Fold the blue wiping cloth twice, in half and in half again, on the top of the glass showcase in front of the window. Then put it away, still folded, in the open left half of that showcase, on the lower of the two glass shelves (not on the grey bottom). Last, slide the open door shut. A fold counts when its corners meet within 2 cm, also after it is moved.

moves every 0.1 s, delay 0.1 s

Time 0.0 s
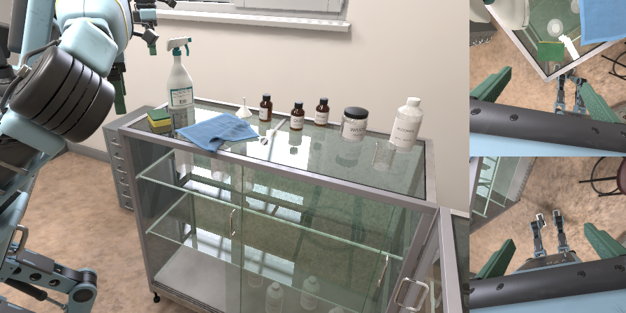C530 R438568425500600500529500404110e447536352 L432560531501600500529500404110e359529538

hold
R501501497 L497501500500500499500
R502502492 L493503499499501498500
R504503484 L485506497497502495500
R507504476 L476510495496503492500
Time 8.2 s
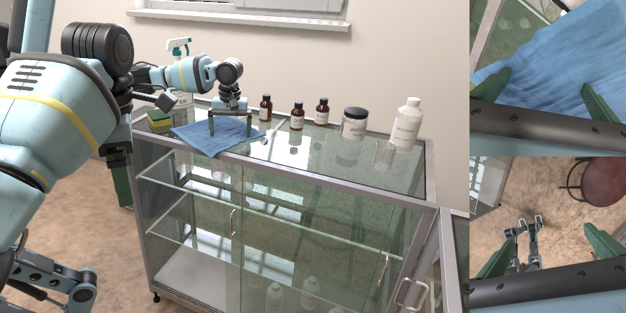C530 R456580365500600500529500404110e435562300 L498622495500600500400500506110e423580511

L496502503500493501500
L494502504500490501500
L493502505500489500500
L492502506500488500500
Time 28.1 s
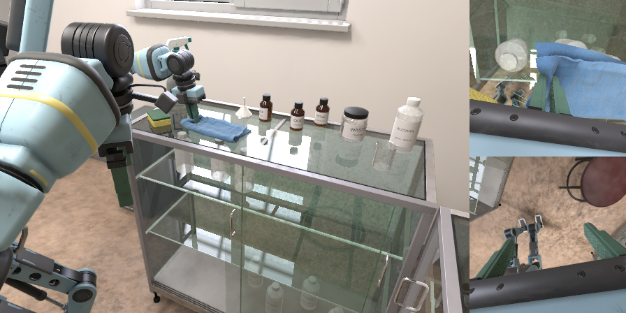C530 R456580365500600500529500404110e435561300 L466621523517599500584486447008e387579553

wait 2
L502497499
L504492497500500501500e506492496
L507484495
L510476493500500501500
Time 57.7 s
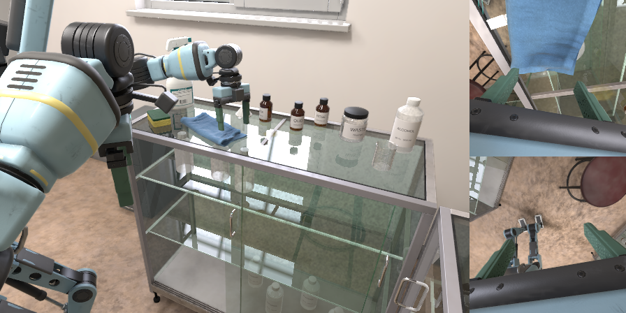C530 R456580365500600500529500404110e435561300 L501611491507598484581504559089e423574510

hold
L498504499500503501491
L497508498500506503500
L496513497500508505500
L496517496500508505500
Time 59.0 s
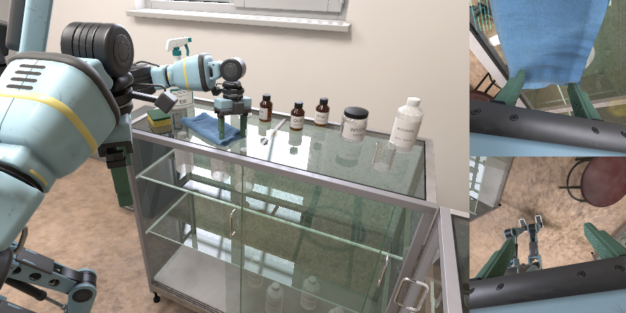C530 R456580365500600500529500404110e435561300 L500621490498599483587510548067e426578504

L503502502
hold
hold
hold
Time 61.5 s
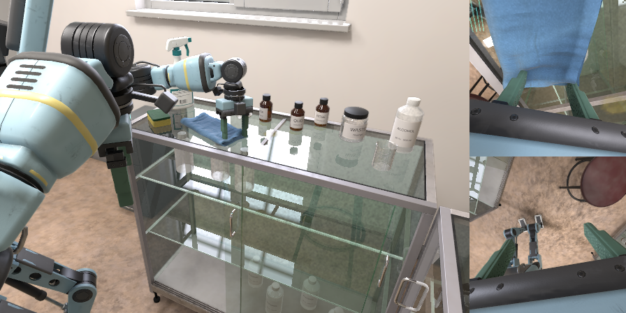C530 R456580365500600500529500404110e435562300 L502621491502599487587505549063e425578506

L498497499501499499490
L500492500501497498490
L501490502502495497490
L504489505504494496490
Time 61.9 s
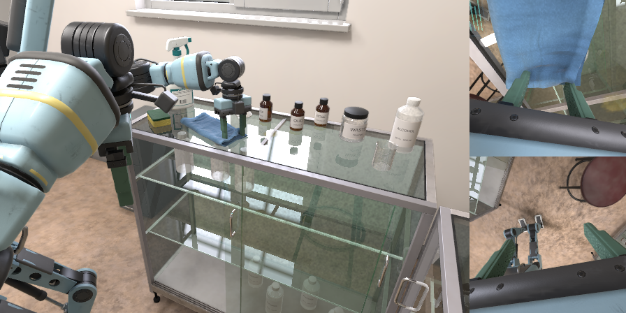C530 R456580365500600500529500404110e435561300 L501619490504599489586502551052e423576509

L506494508505494495486
L507498509505494495500
L506501508505494496500
L504505506503496498500
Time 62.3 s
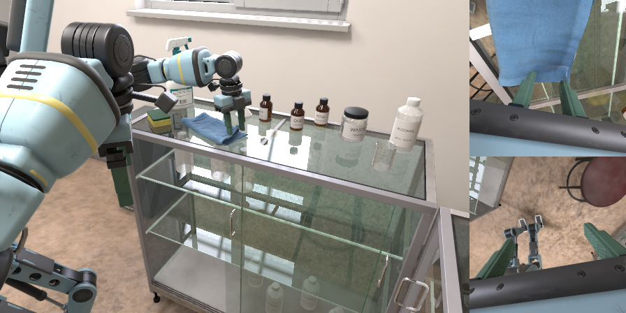C530 R456580365500600500529500404110e435561300 L504617494512599497580492559038e423575511

L502509504501498499500
L501510502
L500508501
L500504500
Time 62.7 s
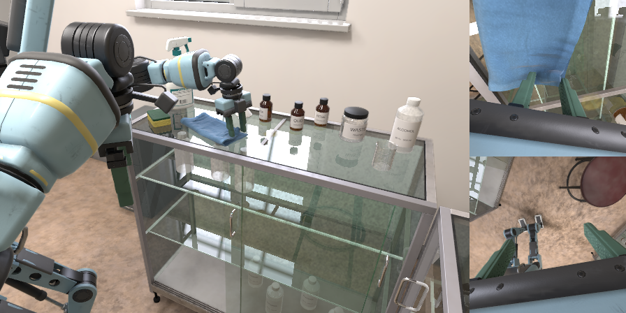C530 R456580365500600500529500404110e435561300 L505620495513599499578490561038e422577512

hold
hold
L500497500
L500491500501501500496
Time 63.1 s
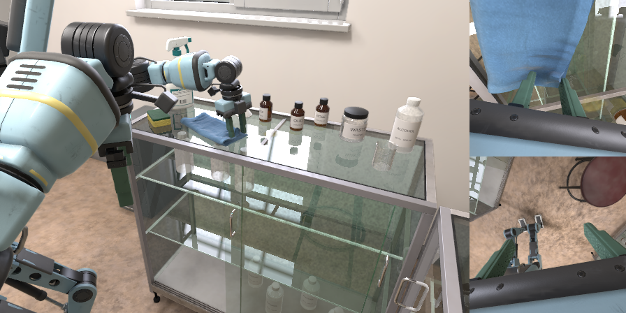C530 R456580365500600500529500404110e435561300 L505620495513599499578490561038e422577512

L501485500501503500500
L500481501501507500500
L499486501502516500500
L499493502503523501500
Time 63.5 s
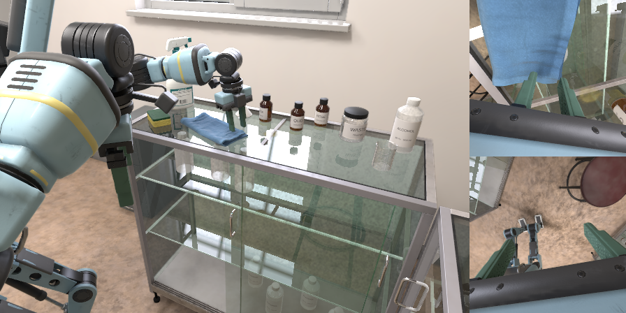C530 R456580365500600500529500404110e435561300 L504613496513599500586489550034e423574510

Re500500500 L499498502504527501500e500496497
L499499502504529501500
L498500502504530501500
L498501502504530501500
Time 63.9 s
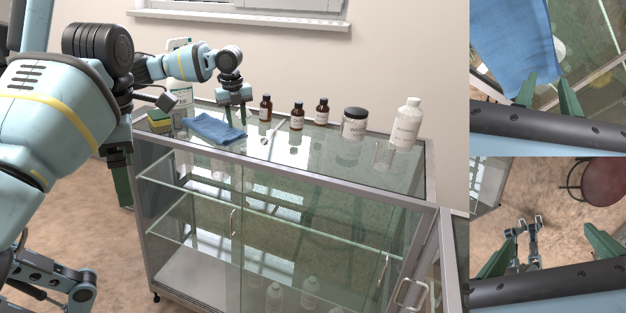C530 R456580365500600500529500404110e435561300 L504612496512599500599488509034e423573509

L498500503504530501500
L499500502504530502500
L499500502504530502500
L498500501504530501500
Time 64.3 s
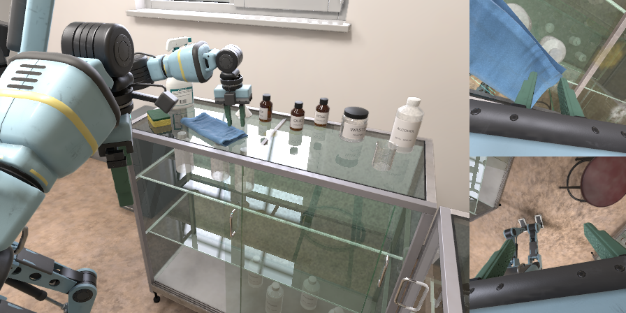C530 R456580365500600500529500404110e435561300 L503613497510600501593492463034e423573509

Re500499500 L498500503503529501500e499497502
L498500503503527501500
L499499501503521501500
L499501500502514501500
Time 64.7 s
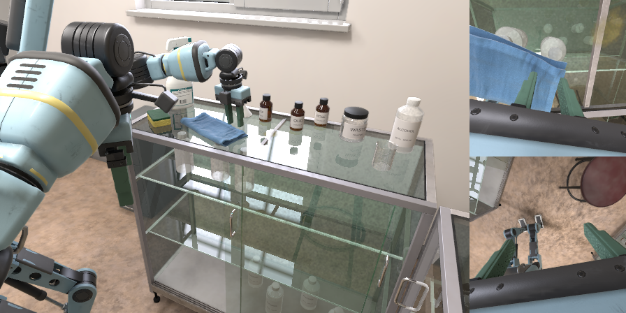C530 R456580365500600500529500404110e434561300 L502612498509600503572495430034e423572509

L500500500501507500500
hold
hold
L500500501499494500497
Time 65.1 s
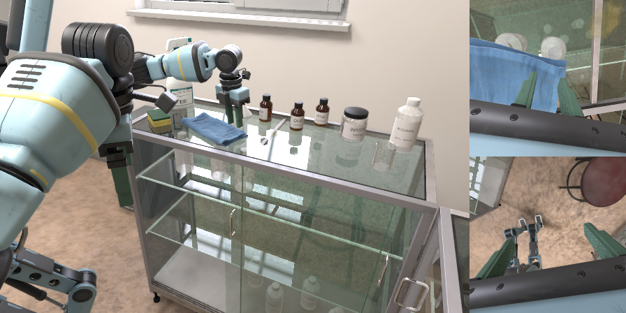C530 R456580365500600500529500404110e434561300 L502612498509600503567496426034e423572510

L500501502499488501500
L500501503498480501500
L500501502497474501500
L499502504496471501500
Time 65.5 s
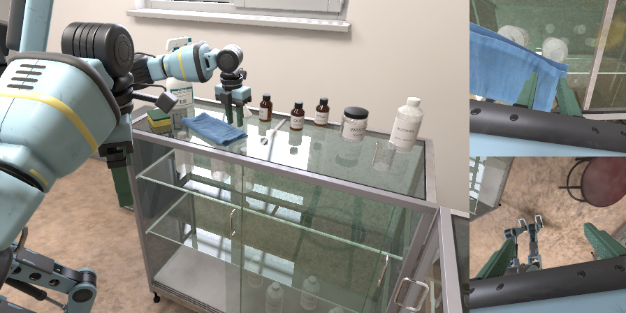C530 R456580365500600500529500404110e434561300 L502613499507600502585495448031e423573508

L499502504496471501500
L499501504497471501500
L499501503497471501500e500498501
L499502503497471501500
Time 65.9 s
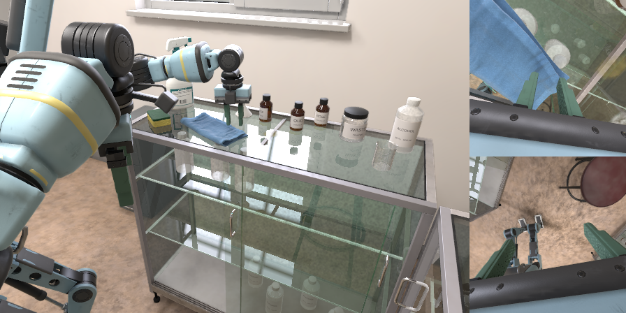C530 R456580365500600500529500404110e434561300 L502614501505600499599495490031e423573508

L500502504497471501500
L500502503496470501500
L499501503496470501500
L499502504497471501500
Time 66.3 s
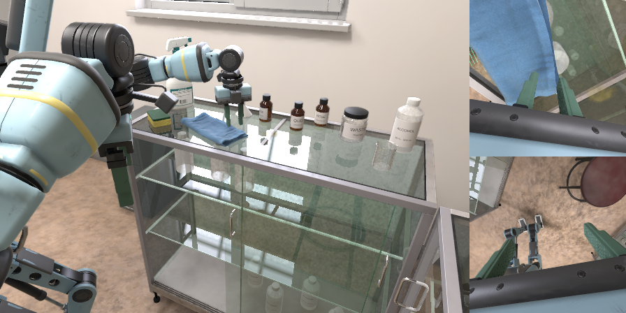C530 R456580365500600500529500404110e434561300 L502614502505600496594497535031e423574509

L499502504497473501500
L500501502497478500500
L500501501498484500500
Le499496502
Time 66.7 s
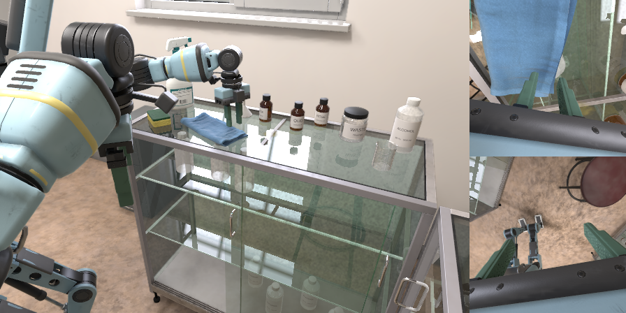C530 R456580365500600500529500404110e434561300 L501615504506600494577500564031e422575511

L500500501500498500500
hold
hold
L503502495501501500500
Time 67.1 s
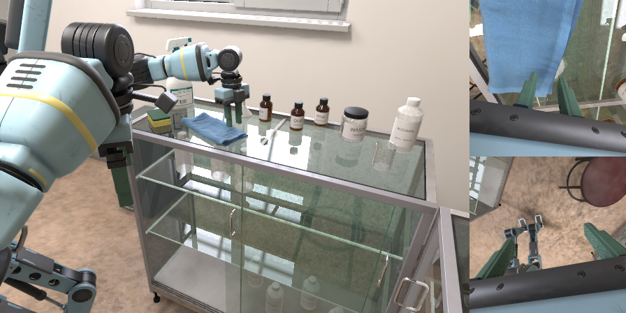C530 R456581365500600500529500404110e434561300 L501615504506600494575500566031e422574511

L505505490502501499500
L505510489503501498500
L505513491503501498500
L503512495
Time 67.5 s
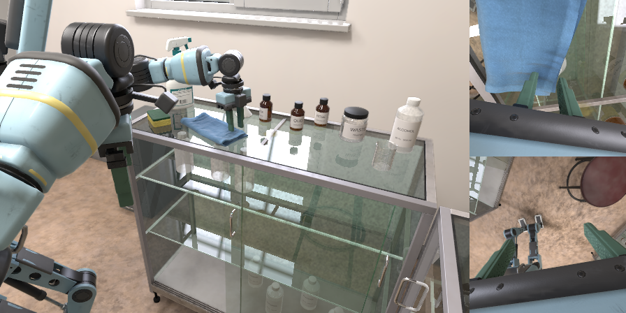C530 R456580365500600500529500404110e434561300 L504619500508600497576496565031e423576509

L501509498
hold
hold
L500502500
hold
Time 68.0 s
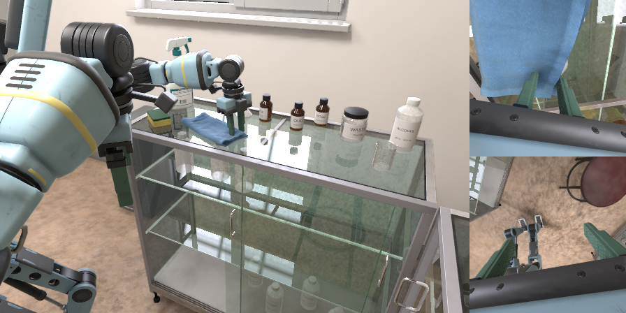C530 R456580365500600500529500404110e434561300 L504621499508600498576495565031e423577510

L500502500500500500497
hold
L499502499501501500494
L498502499502501499500
L498501498502500498492
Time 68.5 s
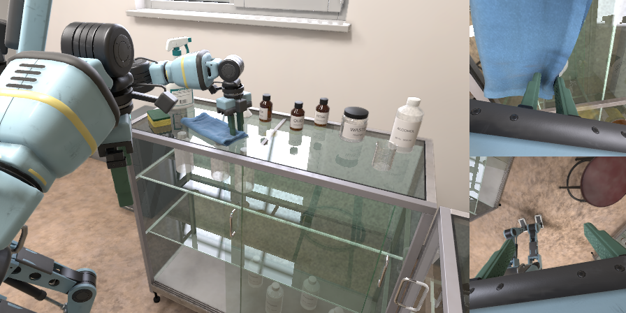C530 R456580365500600500529500404110e434561300 L504621499509600499577494564023e423577511

L497501498502500497500
L497501498502500497493
L496501498502500498500
L497501497502500498500
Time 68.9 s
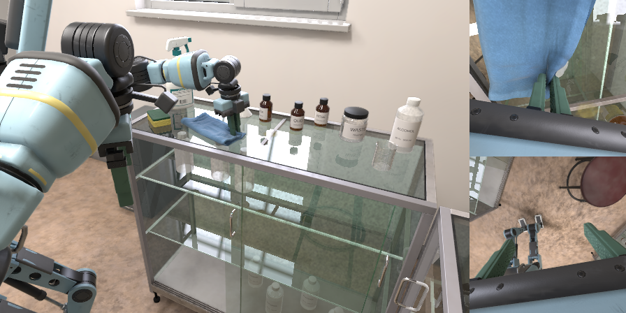C530 R456580365500600500529500404110e434561300 L502620498513599502576489564008e421576516

L498501498501500498500
L498501499
hold
L499501499501500500500
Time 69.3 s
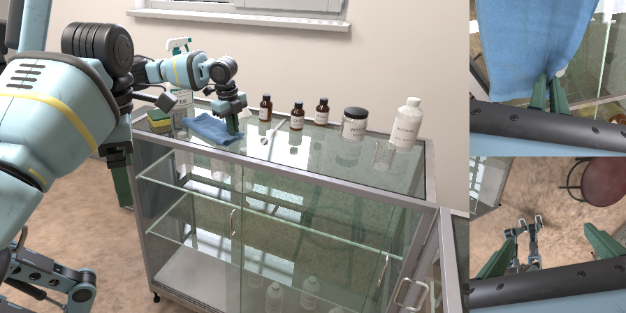C530 R456580365500600500529500404110e434561300 L501620497515599503576486564008e420576518

hold
L500501500500500500500
hold
hold
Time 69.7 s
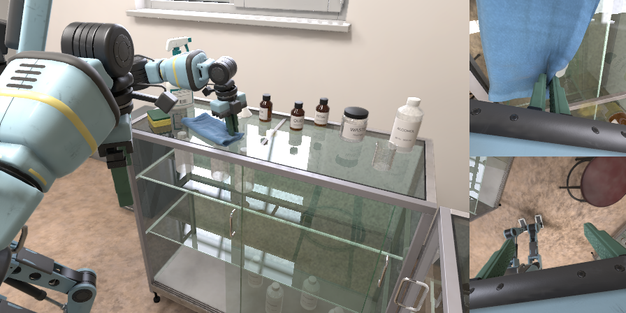C530 R456580365500600500529500404110e434561300 L501620497515599504576486564008e420576518

L499498500
L499494501
L499488501
L498484501
